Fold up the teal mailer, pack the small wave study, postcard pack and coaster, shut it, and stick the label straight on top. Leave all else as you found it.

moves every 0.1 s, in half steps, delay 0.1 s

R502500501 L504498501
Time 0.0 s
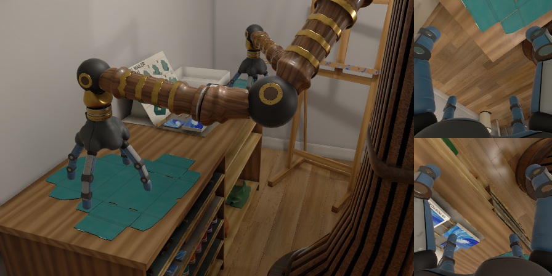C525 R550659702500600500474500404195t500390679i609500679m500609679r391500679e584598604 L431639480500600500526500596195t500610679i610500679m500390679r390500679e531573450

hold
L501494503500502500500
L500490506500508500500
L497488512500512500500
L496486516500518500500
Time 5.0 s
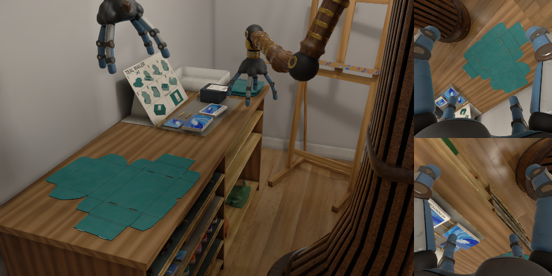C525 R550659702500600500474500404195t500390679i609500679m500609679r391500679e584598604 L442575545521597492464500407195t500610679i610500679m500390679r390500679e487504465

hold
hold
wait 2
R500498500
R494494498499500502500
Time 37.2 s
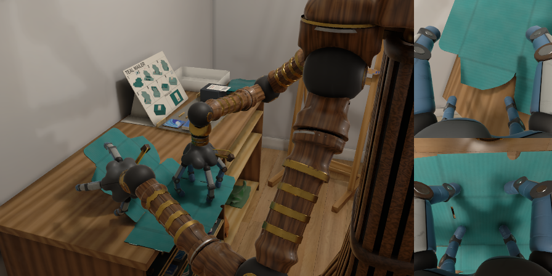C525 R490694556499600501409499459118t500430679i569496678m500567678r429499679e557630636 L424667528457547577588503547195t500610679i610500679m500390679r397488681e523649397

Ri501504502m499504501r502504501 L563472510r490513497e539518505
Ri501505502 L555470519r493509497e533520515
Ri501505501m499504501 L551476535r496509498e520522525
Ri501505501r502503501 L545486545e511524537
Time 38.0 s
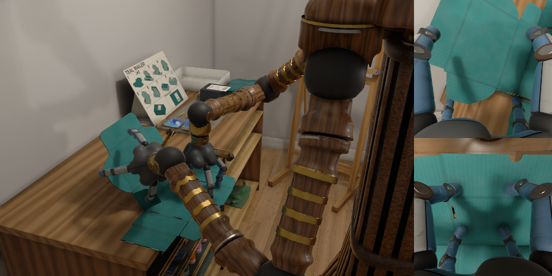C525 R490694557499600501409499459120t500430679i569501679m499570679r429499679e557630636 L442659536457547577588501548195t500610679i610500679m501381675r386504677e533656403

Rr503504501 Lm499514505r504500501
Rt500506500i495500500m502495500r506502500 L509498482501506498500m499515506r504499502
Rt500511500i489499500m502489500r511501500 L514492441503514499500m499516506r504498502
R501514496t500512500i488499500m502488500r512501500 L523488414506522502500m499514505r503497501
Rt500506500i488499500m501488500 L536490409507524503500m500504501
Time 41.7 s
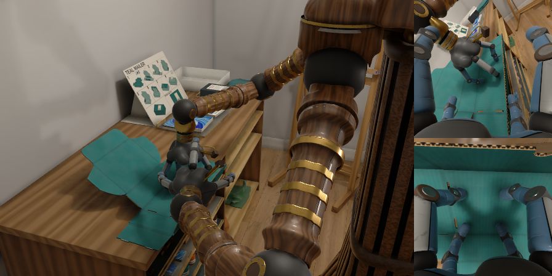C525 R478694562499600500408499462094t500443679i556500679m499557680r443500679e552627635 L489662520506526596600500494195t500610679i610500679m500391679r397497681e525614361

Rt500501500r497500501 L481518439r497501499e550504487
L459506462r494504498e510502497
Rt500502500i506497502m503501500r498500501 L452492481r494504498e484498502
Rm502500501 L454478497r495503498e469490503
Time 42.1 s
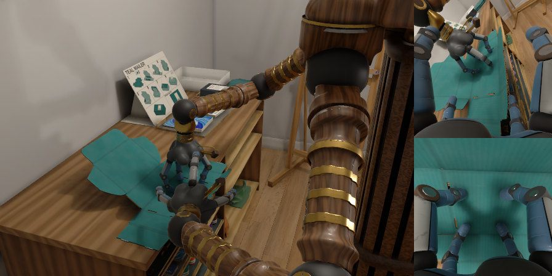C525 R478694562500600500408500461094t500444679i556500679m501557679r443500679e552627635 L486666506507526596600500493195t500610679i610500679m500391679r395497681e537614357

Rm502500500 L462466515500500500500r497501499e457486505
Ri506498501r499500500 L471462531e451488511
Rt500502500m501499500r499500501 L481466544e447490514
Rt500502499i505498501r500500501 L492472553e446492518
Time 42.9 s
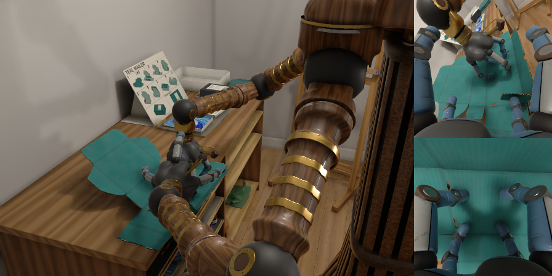C525 R478694562499600500408499461090t500446678i556500679m501556679r443499679e552627635 L476655520507526596600500492195t500610679i610500679m500391679r388500678e516609362

Ri503498502 L504498500
Rm499498500 Lr503500501
Rm499499500r503501501
Rt500498500i503498502
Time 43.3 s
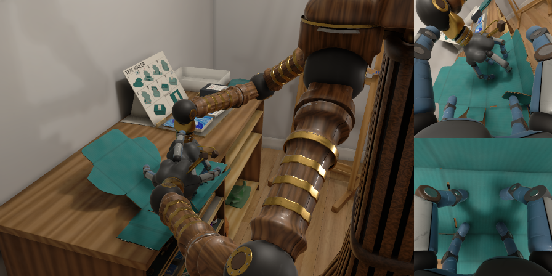C525 R478694561499600500408499461089t500446679i556500679m501555679r443500679e552627635 L477655521507526596600500493195t500610679i610500679m500391679r390500679e516609362

Rm499500500r504501500 L500500504
Ri502498502 Lr501500500
Rr505501500
L503498503
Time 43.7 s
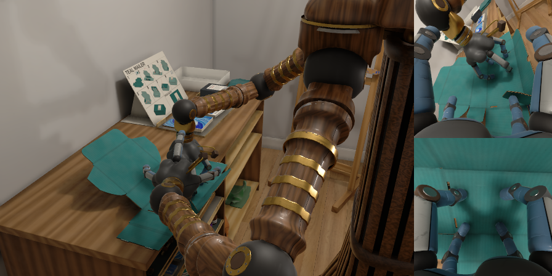C525 R478694562499600500408500461090t500445679i556500679m500554679r443500679e552627635 L477655521507526596600500493195t500610679i610500679m500391679r392500679e515610363

Rt500501500i501498502 Lr500501500
Rr506501500
Lt500508496i499500499m500501499
Ri500498501 Lt500520488i486500504
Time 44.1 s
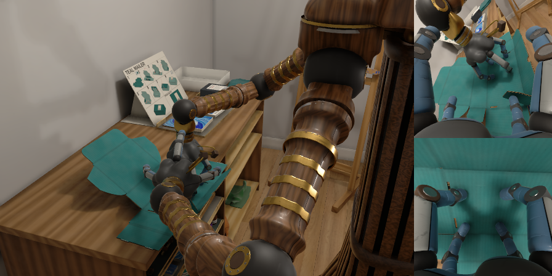C525 R478694562500600500408500461090t500445679i556500679m500554679r443500679e552627635 L477655521507526596600500493195t500610679i610500679m500391679r391500679e515610363

Rr507501500 Lt500521488i483500505m500502500
Lt500520486i485500504m500504500
Rr508501500 Lt500514490i483500504m500505501
Ri499497501 Li483500502m500504500
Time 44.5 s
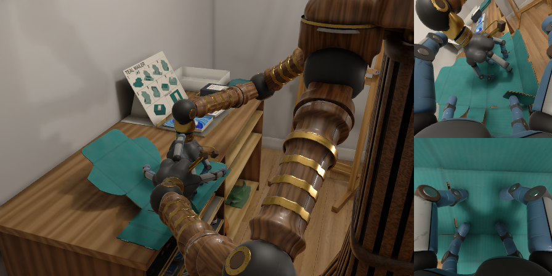C525 R478694562500600500408500461089t500446679i556500679m500554679r443500679e552627635 L477655521507526596600500493195t500632666i595500683m500393679r391500679e515610363

Li483500502m500505500
Rr509502499 Lt500501499i483500501
Li483500500
Ri498497501 Li483500500
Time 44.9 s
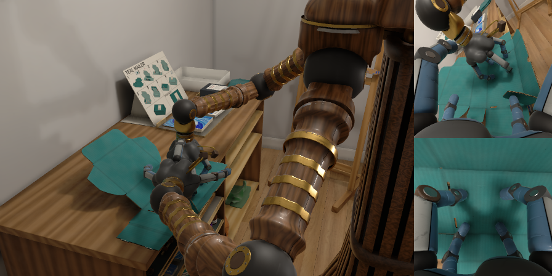C525 R478694562499600500408500461089t500446679i556500679m500554679r444500679e552627635 L477655521507526596600500493195t500641659i576500685m500400679r391500679e515610363

Rr506501499 Li483500499
Rr503500500 Li483500498
Rr502500500 Li483500497
Rt500499500r499500500 L499500497i484500497
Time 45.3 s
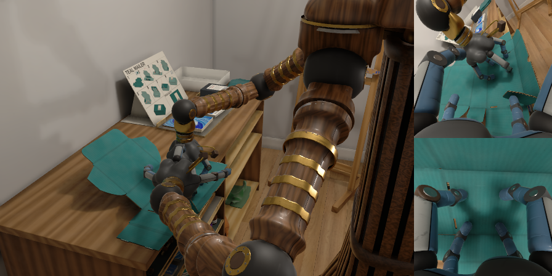C525 R478694561500600499408500461089t500446679i555500679m499554679r451501678e552627635 L477655521507526596600500493195t500641659i555500685m500401679r391500679e515610363

Rm501501500 L482500465i484500496
Ri498497501r498499500 L466502427i484500495e554506478
Rr497499501 L481516405i484500494e574506471
Rm502501501r496499502 L508530402i485500494e586508471
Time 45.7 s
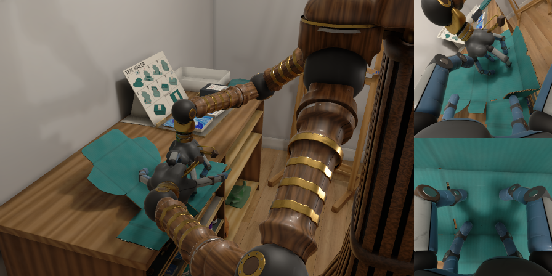C525 R478694561500600499408500461089t500445679i555500679m499554678r450501678e552627635 L473655513507526596600500493195t500641659i535500680m500401679r391501679e522610360

Rr495499502 L525538404i485500493e591508476
Rr495499502 L528540408i486500492e585506482
Rr494499502 L502556428i486500492e550518498
Ri500497501r493499502 L469570453i487500491e503534519
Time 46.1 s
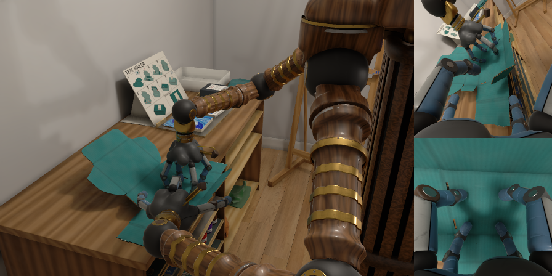C525 R478694561500600499408499461090t500445679i554500679m499554679r449501678e552627635 L476663492506526596600500493195t500641659i517500672m500401679r391501679e541611354

L444566489i487500491e463540533
Rt500499501r492498502 L433546517i488500490e440536537
Rr491498502 L445502530500502500500i488500490e439512524
Rt500500501i501498501m502502501r490498502 L464456531500502500500i489500489
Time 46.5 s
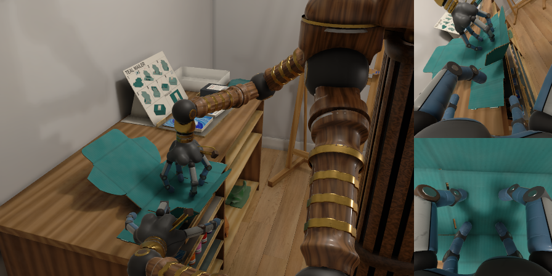C525 R478694561500600499408499461090t500445679i554500679m500554679r449501678e552627635 L466676487507525597600500492195t500641659i502500661m500401679r391501679e537619360

Rr490498502 L481426527500504500500i489500489
Rm503502500r490498501 L486416525504506501500i490500488e462468494
Rr491499501 L489416534506508502500i491500488
Ri502498500 L493420545504508501500i491500488
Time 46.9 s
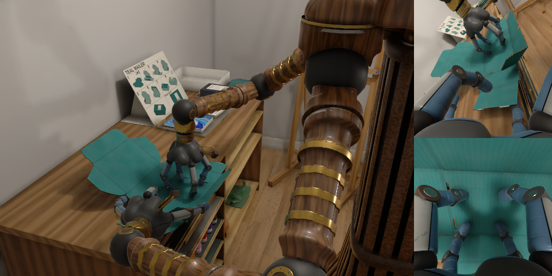C525 R478694561500600500408500461090t500446679i554500679m500555679r445500679e552627635 L460663493511524596599499489195t500641659i489500648m500401679r389501678e527614360

Rt500499500 L505426553504508500500i492500487r502499501
Rr494499502 L518432559507510498500i493500487e460490514
Ri502497501m501501501 L528444567507510498500i493500487e460498519
Rr494500502 L534456573506508500500i494500487e461504523
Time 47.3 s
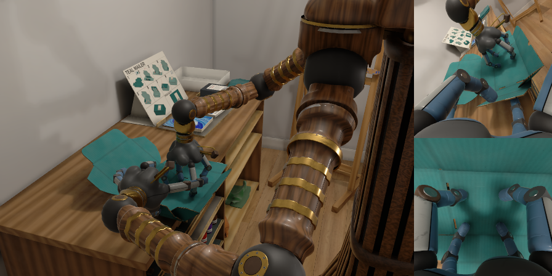C525 R478694561500600500408500461090t500446679i554500678m501555678r444499678e552627635 L461647504518521596598499482195t500641659i479500633m500401679r388501678e517609362

Rr495500502 L538468579506506500500i496500489e461512528
Rm500501501 L536480578506506500500i499500492e462516532
Rr495500502 L525490551i500500494e476512523
Ri503497501 L509496514i501500495e497508507
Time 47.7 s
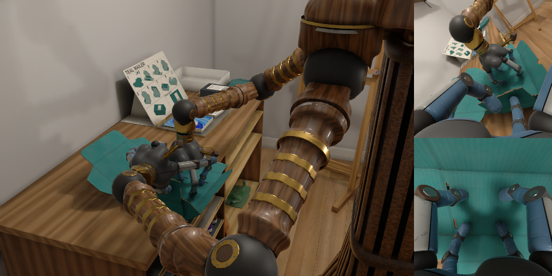C525 R478694561500600500408500461090t500445679i554500678m501555679r444499679e552627635 L468639520524518595597500476195t500641659i473500619m500401679r388500678e508609367

L487506467500496500500i501500496
Rm499502501r495501502 L469516430498494499500
L462530416497492501500i500500499e547502473
Ri503498502r496501502 L463542419496492500500e540502479
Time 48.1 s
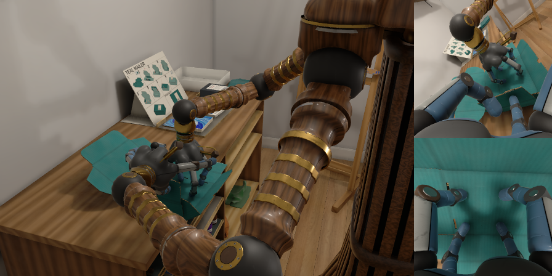C525 R478694561499600500408500461090t500445679i554500678m501555679r444499679e552627635 L466641514522519596598500478195t500641659i474500614m500401679r391500679e512610365

L463550423493496502500e527502487
Rm498502501 L462554427490502503500e507496494
L457546423489510502500e478482502
Rr496501502 L455534422489518502500e457470507
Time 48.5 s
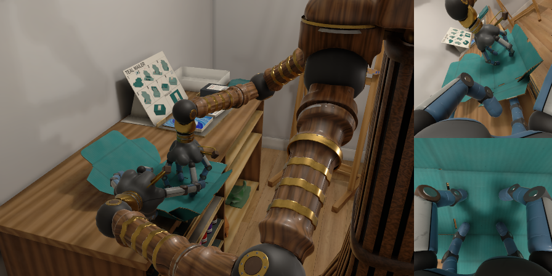C525 R478694561499600500408499461090t500445679i554500679m501555679r444500679e552627635 L457651497518523596598500481195t500641659i474500613m500401679r391500679e518610361

L470520450490514503500e463476507
Rt500499500m498501500 L489506483
Ri504498501r497502501
Rm498501500
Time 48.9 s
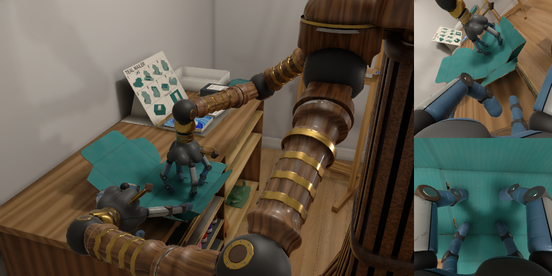C525 R478694561499600500408499461090t500445679i554500679m501555679r445499679e552627635 L451656486526529592596500473195t500641659i474500613m500401679r391500679e513605362

Lr501500499
Lr516500504
Lr517500505
Ri503497502r497502502 Lr516500504
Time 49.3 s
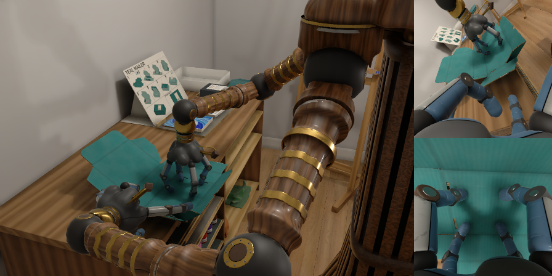C525 R478694561499600500408499461091t500445679i555500679m500555679r445499679e552627635 L451656486526529592596500473195t500641659i474500613m500401679r398500681e513605362

Lr517500503
Rr497503502 Lr517500502
Rm499500500 Lr517500502
Rt500501500r497503501 Lr517500501
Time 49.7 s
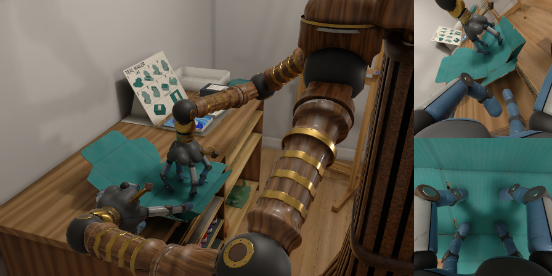C525 R478694561499600500408499461091t500445679i555500679m499555679r445499679e552627635 L451656486526529592596500473195t500641659i474500613m500401679r419500685e513605362

Ri503497502 Lr517500500
Lr517500499
Rm500499500 Lr517500498
Lr517500498
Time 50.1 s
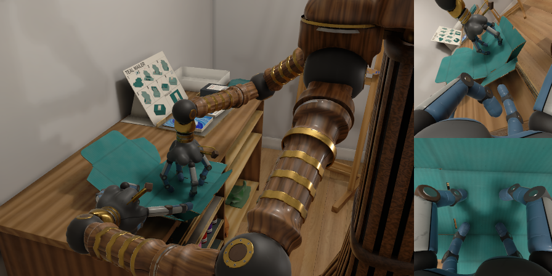C525 R478694561500600500408499461091t500445679i555500679m499555679r445500679e552627635 L451656486526529592596500473195t500641659i474500613m500401679r439500685e513605362

Rm501499500 Lr517500497
L499502502r516500496
L490512503497506497500r516500495
L479522505496510494500r516500495
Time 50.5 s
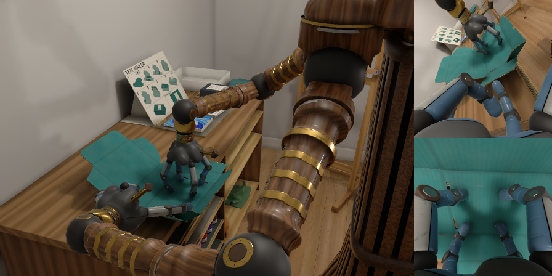C525 R478694561500600500408499461090t500445679i555500679m499555679r445500679e552627635 L451657486527529592596500472195t500641659i474500613m500401679r459500681e513605362

L473526509496512494500r515500494
L473528509496514494500r515500493
Rm501499500 L472528506494514493500r515500493e448512546
Rr497503501 L472528506493512495500r514500492e455522549
